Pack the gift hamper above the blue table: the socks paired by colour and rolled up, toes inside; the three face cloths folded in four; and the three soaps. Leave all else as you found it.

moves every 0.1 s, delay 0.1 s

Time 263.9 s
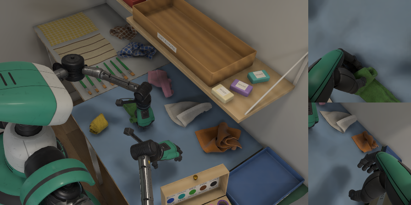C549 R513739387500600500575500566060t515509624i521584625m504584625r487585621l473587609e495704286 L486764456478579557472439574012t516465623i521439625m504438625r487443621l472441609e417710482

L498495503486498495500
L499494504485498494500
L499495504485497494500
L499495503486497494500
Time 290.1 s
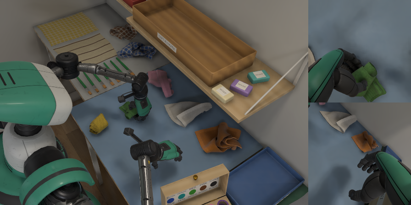C549 R513739387500600500575500566060t515509624i521584625m504584625r487585621l473587609e495703286 L479763467455576546447436555028t515473623i521431625m504429624r488432622l472430609e411710485

L499502501503500503500m500500501r500502500l500502500
Lt500497500i500503500m500500501r500502500l500502500
L498502502t500497499m500501500r500503500l500503500
Lt500497499i500503500
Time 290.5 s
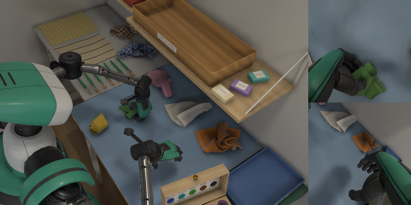C549 R513739387500600500575500566060t515509624i521584625m504584625r487585621l473587609e495703286 L479763467452571551450430551023t515471624i521433625m504432624r488434622l472432609e414709484

Lt500497499m500501500r500502500l500503500
Li500502500
Lr500501500
Lt500497500i499502500r500501500
Lm500500501
Lr500501500l500501500
Lt500496499i500503499m500501500r500502500l500502500
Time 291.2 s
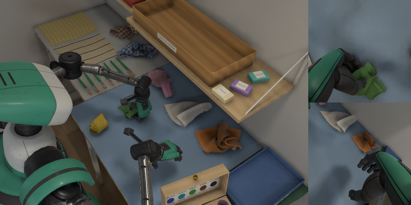C549 R513739387500600500575500566060t515509624i521584625m504584625r487585621l473587609e495703286 L479764467451571551451430551017t515468623i521436625m504436625r488438622l472437609e414709484

Lm500501500r500503500
Lm500501500
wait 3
L499499500498500498500
L499498501495500495500
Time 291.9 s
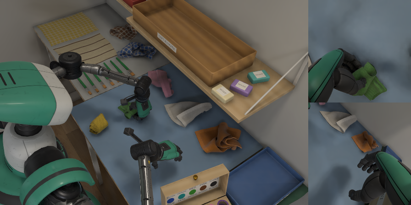C549 R513739387500600500575500566060t515509624i521584625m504584625r487585621l473587609e495703286 L479764467452572550450431552016t515467623i521437625m504436625r488440622l472438609e413709484

L498497502491500492500i500503500
L497495503489499490500
L496495503488499489500m500501500l500501500
L496495503487500488500t501496500
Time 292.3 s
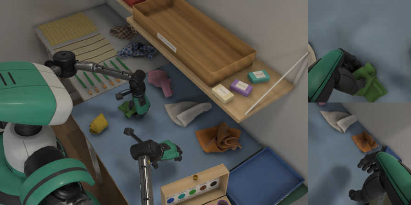C549 R513739387500600500575500566060t515509624i521584625m504584625r487585621l473587609e495703286 L478763468463584538441446560015t515467623i521437625m504436625r488440622l472438609e404710489

L496496503487500488500r500501500
L497496503488499489500i500503499
L497497503488499489500t500495499i500504499m500502500r500502500l500501500
L496498504488499489500m500503500
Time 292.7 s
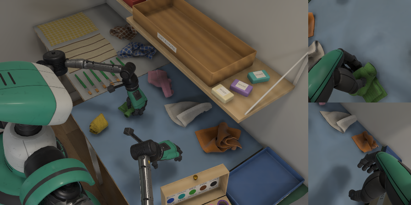C549 R513739387500600500575500566060t515509624i521584625m504584625r487585621l473587609e495703286 L478762468476594524434466567015t515466624i521437625m504436625r487441622l472439609e395712492

L496498504488500488500l500502500
L496497504487500488500i500504499
L495498504487500488500t501495499m500502499r500502500
L495498504488500489500
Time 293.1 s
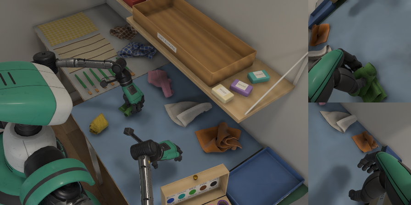C549 R513739387500600500575500566060t515509624i521584625m504584625r487585621l473587609e495703286 L476761470495600505430493571013t515466624i521438625m504438626r487442622l472441609e381715494

L495499504488500489500i500504499
L496499504488499489500m500502499
L496500505488499488500e479502499
L495500505488500488500
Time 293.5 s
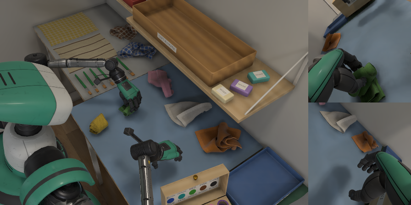C549 R513739387500600500575500566060t515509624i521584625m504584625r487585621l473587609e495703286 L475760471512599488431517570013t515466624i521438625m504438625r487443622l472441609e372717493

L495501505487500489500
L495501504487500489500
L496502504488499488500
L496502504488500488500
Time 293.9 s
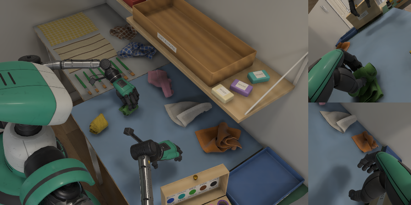C549 R513739387500600500575500566060t515509624i521584625m504584625r487585621l473587609e495703286 L474760472529591471435541564013t515466624i521438625m504438625r487443622l472441609e365720491

L496502504488500488500
L495503504488500489500
L496504504488500489500
L496503504488500489500
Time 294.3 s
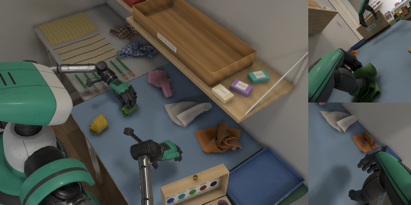C549 R513739387500600500575500566060t515509624i521584625m504584625r487585621l473587609e495703286 L473761473544579456444562555013t515466624i521438625m504438625r487443622l472441609e362726489

L497503503490500490500
L498502502493500493500e499515492
L499501501l501501500
L499501500499500499500i499505499
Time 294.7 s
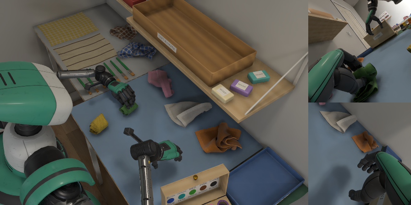C549 R513739387500600500575500566060t515509624i521584625m504584625r487585621l473587609e495703286 L472762474551569449451573548013t516465624i521438625m504438625r487443622l472441609e361731486

hold
Lt500495499
hold
Lm500503500
L500499500503500503500t500496499i500504499m500502500l500499500
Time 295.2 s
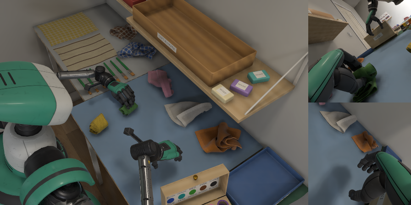C549 R513739387500600500575500566060t515509624i521584625m504584625r487585621l473587609e495703286 L472762474552568448452573548012t515465624i521438626m504438625r487443622l473442609e361731486

L499498501507500507500t500498499i500503499r500498499l499497500e498495502
L499497501509499509500t500505500i500497499m500496499r500492499l500493500
L499498501510499509500i500498500m500498500r500494500l500493500
L498498502509500509500t500506500i500495500m500495500r500492500l500492500
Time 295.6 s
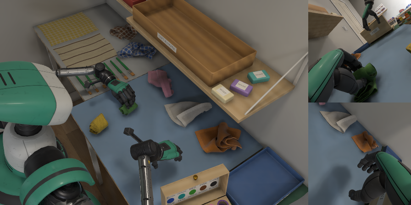C549 R513739387500600500575500566060t515509624i521584625m504584625r487585621l473587609e495703286 L471761475545578456444563554017t515469624i521436625m504436625r487438621l473437609e361729487

L498498502508500508500i500497500m500499500r500497500l500497500
L498499501508500508500t500506500i500495500m500495500r500494500l500494500
L498499502507500507500t500501500i500499500m500499500r500498500l500498500
L498498502507500507500t500505500i500496500m500495500r500494500l500494500
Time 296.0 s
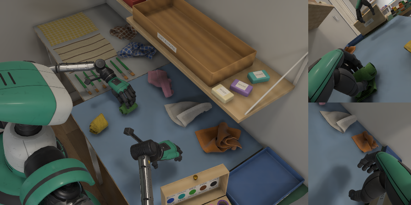C549 R513739387500600500575500566060t515509624i521584625m504584625r487585621l473587609e495703286 L470761476533588467437547562029t515475624i521431625m504432626r487431622l473429609e361724489

L498498502507500507500t500501500i500499500m500499500r500498500l500499500
L499498501508500507500t500505500i500495500m500495500r500495500l500495500
L499498501508500507500t500501500i500499500m500499500r501500500l500499500
L500497500509501509500t500503500i500497500m500497500r500497500l500497500
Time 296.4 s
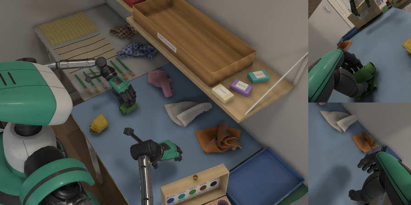C549 R513739387500600500575500566060t515509624i521584625m504584625r487585621l473587609e495703286 L469761477525594476433535566035t515478624i521428625m504428626r487427622l472426610e362721490

L501496499510501510500i500499500
L502496498510500510500
L501496498511500510500r500501500
L501496497511500511500r500501500
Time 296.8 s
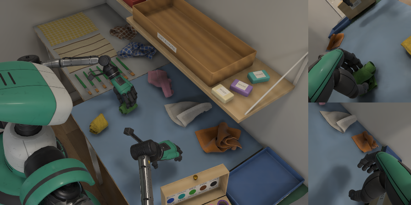C549 R513739387500600500575500566060t515509624i521584625m504584625r487585621l473587609e495703286 L469760477509599491430513570039t515480624i521426625m504426626r487425622l472424610e367718492

L502496498511500511500i500501500m500501500l500499500
L503496498511500511500t500497500i500502500r500505500l500505500
L503496497511500511500t501493499i500504499m500502499r500506500l500506500
L503496496511500510500t500499500i500501500m500501500r500503500l500503500e522493502
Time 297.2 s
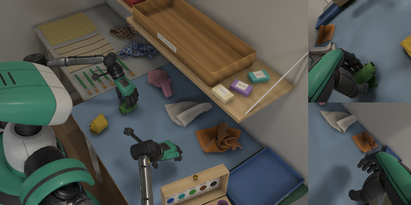C549 R513739387500600500575500566060t515509624i521584625m504584625r487585621l473587609e495703286 L469759477492599507429490570034t515477624i521428625m504427625r487430622l472428610e375717493

L503497497511500510500r500497500l500497500
L502497498508500508500
L501498499504500504500
hold
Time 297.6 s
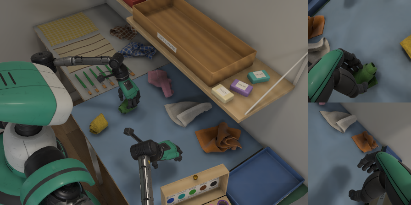C549 R513739387500600500575500566060t515509624i521584625m504584625r487585621l473587609e495704286 L470757476481597518431474568035t515478624i521428625m504428626r487427622l472425610e382715494

hold
L500500500
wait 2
L501500499501501501500t500498500i500502500m500503500r500502500l500502500
L501500498502501502500t500497500m500502500r500506500l500507500
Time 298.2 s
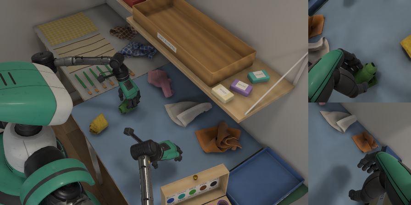C549 R513739387500600500575500566060t515509624i521584625m504584625r487585621l473587609e495703286 L470758476481596519432474568034t515478624i521428625m504428626r487428622l472425610e383715493

L502500497503500503500t500499500i500502500m500502500r500502500l500501500
L502500497503500503500t500496500i500505500m500505500r500504500l500504500
L502500497i500505500r500503500
L502500498i500505500m500506500r500505500l500505500
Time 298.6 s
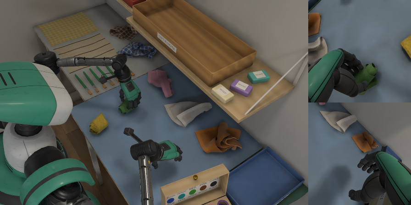C549 R513739387500600500575500566060t515509624i521584625m504584625r487585621l473587609e495703286 L471758475478595522433469567027t515475624i521432625m504432626r487432622l472430610e385715493

L501500498499500499500t500497501i500504500
L501501499498500497500t500497501m500503500r500503500l500503500
L500501500494500494500t500498500i500501500
L499501501491500491500t500495498i500504499m500503499r500507500l500507500
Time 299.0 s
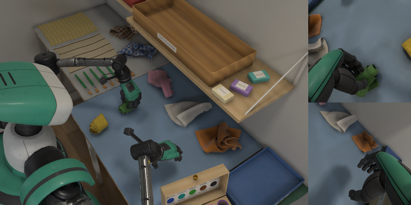C549 R513739387500600500575500566060t515509624i521584625m504584625r487585621l473587609e495703286 L472758474481596520432472568019t515471625i521437626m504437626r487437622l472434610e385715493

L497501502489500489500t500492498i500506499m500504499r500508500l500508500
L497501502489500489500
L498501502489500489500
L498501501489500489500m500502500r500502500l501502500
